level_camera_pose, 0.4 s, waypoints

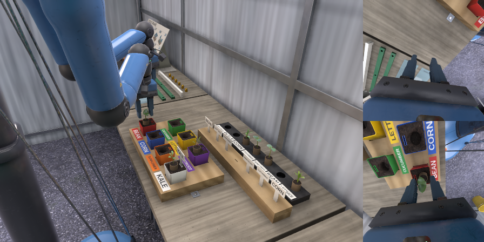R -144 487 901, 0 100 0, -92 0 -39, 35. L -150 455 1118, 0 100 0, -73 0 -68, 35. Base. Camera 1457, -1 50 86, 100 1 0
R464622475500600500408500461035 L463614529500600500427500432035 B500500500

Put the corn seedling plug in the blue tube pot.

R475611473
